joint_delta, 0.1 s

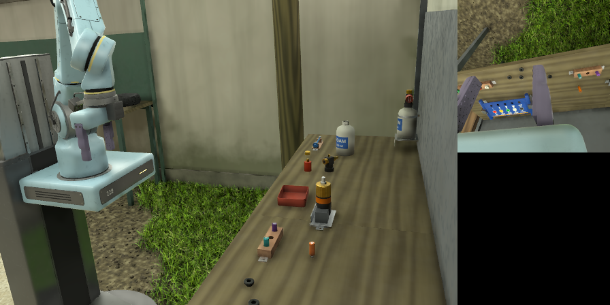R joints 26 15 -16 116 -10 57 -60, 380 -258 306, 0 0 -100, 0 100 0, 66. Torso joints 525. Base. Camera 943 -940 534, -36 88 -30, 93 36 -7

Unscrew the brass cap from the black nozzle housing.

R473507511501509485539494 B500500500
